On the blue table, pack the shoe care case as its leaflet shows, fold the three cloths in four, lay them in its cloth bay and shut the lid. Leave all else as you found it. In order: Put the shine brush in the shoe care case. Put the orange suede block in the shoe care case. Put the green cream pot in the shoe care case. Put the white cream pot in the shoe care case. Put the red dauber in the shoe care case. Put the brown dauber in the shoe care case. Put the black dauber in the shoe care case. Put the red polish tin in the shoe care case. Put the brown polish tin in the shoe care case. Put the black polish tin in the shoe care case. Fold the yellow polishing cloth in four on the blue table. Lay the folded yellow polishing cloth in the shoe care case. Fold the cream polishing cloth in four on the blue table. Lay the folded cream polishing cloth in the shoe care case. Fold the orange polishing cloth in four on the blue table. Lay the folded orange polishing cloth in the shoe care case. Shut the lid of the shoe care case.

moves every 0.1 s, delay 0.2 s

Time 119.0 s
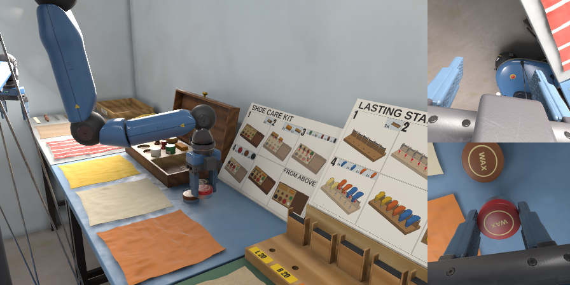C518 R489624507500600500584501554052e410571499 L287598635500600500598500479094e292563558

R485495526
R485495525
R485495525
R484495526
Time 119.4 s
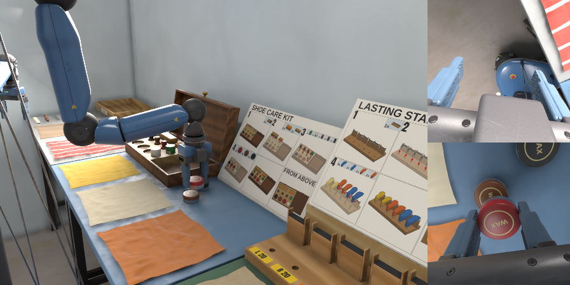C518 R483622519500600500584501554052e406571500 L287598635500600500598500479094e292563558

R484495526
R484495525
R485495525
R485495526
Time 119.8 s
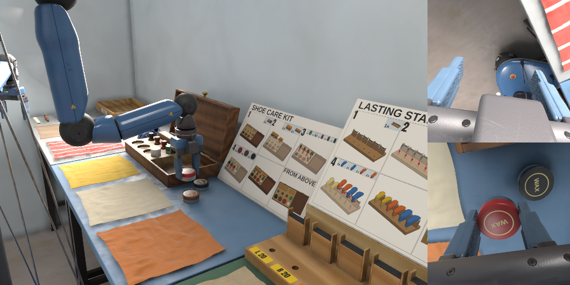C518 R476620530500600500584501554052e403571500 L287598635500600500598500479094e292563558

R485496526
R485496526
R485495526
R485495526
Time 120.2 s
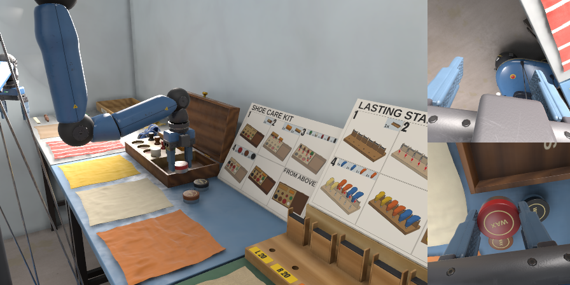C518 R469618542500600500584501554052e402571500 L287598635500600500598500479094e292563558

R485496526
R485496526
R485495526
R485495526
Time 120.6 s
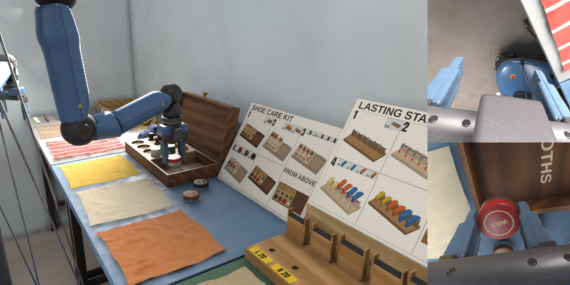C518 R462616553500600500584501554052e404571501 L287598635500600500598500479094e292563558

R485496526
R486496526501500499500
R486497526
R485498526
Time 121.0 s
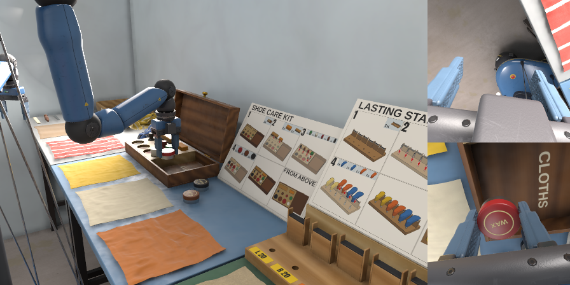C518 R456614565500600499584501554052e406571505 L287598635500600500598500479094e292563558

R485498526
R485498526
R485499526
R485500526
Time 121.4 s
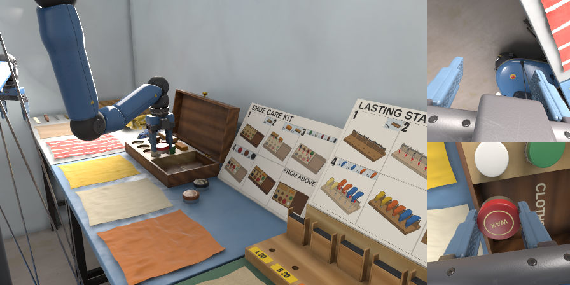C518 R449613577501600500584499554052e407570510 L287598635500600500598500479094e292563558

R485499526
R484499526
R484499526500500501504
R485500526
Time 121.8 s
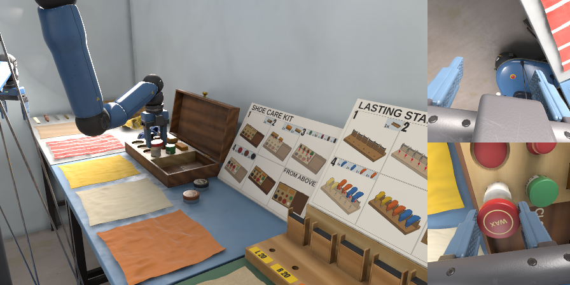C518 R443613588501600500584500554052e409569517 L287598635500600500598500479094e292563558

R486504523
R487508520
R492512513
R496515505
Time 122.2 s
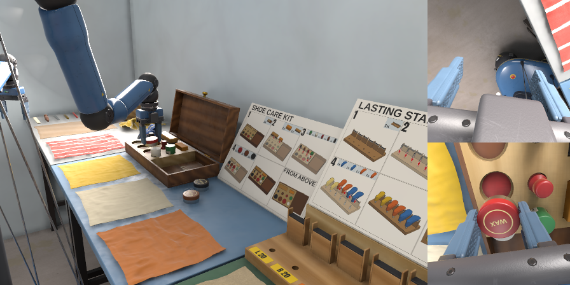C518 R436614599500600500584500554052e410567525 L287598635500600500598500479094e292563558

R499514501
R500511500
R500506500
hold
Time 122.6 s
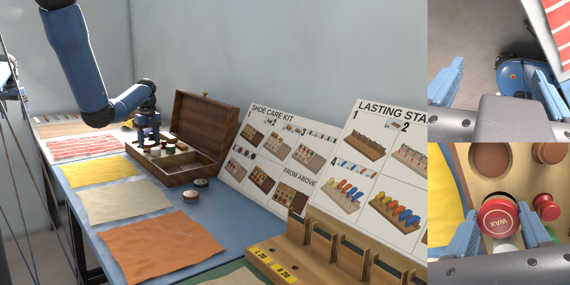C518 R433620603500600500584500554052e409566527 L287598635500600500598500479094e292563558

hold
hold
R500500499
R500501499
R500502499
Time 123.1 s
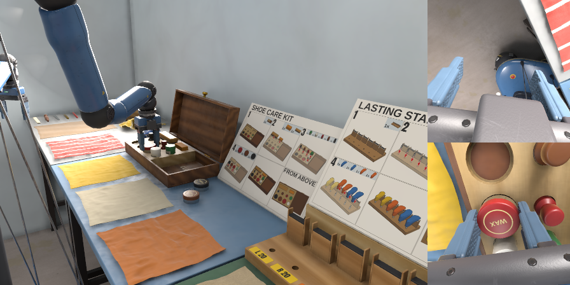C518 R433622603500600500584500554052e409566527 L287598635500600500598500479094e292563558

R500503500
R500503500
R500502500
R500503500
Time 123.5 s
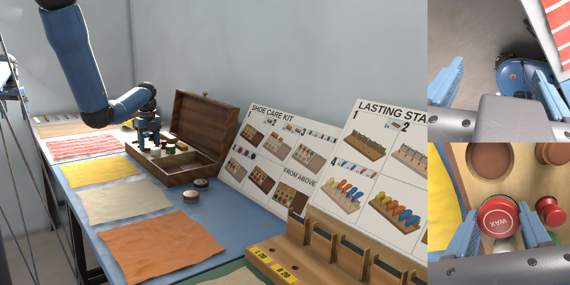C518 R433623603500600500584500554052e409566527 L287598635500600500598500479094e292563558

R500503500
R500502500
R500503500
R500504500
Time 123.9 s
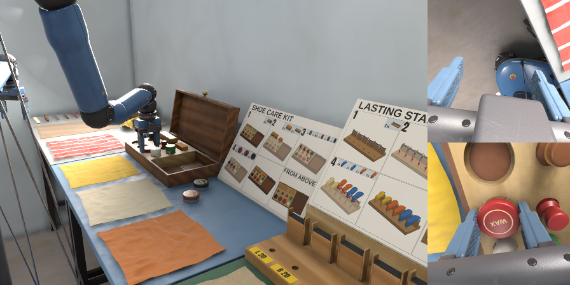C518 R433624603500600500584500554052e409566527 L287598635500600500598500479094e292563558

R500500500
hold
hold
hold
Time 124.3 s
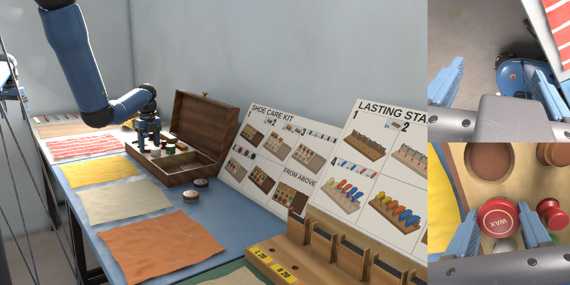C518 R433624603500600500584500554052e409566527 L287598634500600500598500479094e292563558

hold
hold
R500500500500500500510
R500500500500500500508
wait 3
